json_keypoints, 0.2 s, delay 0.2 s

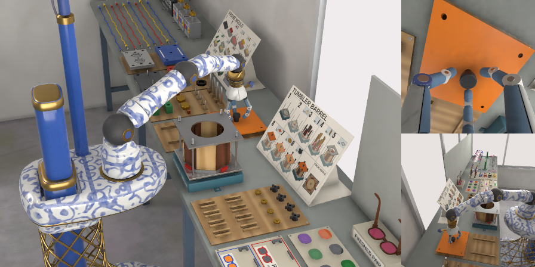R 631 320 54, 5 2 -100, -11 -99 -3, 52, tips 0 -34 147, 29 17 147, -29 17 147. Base. Camera -224 -1748 1349, 27 80 -53, 95 -32 0
{"arm": {"points": [625.3, 317.8, 173.8, 635.1, 355.8, 54.9, 627.2, 284.7, 53.0], "thumb": [0.0, -33.8, 146.9], "index": [29.1, 17.1, 146.9], "middle": [-29.4, 16.7, 146.8]}, "base": [0.0, 0.0, 0.000]}

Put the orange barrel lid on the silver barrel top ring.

{"arm": {"points": [625.2, 317.7, 173.5, 634.6, 350.9, 54.5, 627.8, 289.6, 52.9], "thumb": [0.0, -27.8, 146.9], "index": [24.1, 14.1, 146.9], "middle": [-24.4, 13.7, 146.8]}, "base": [0.0, 0.1, 0.000]}
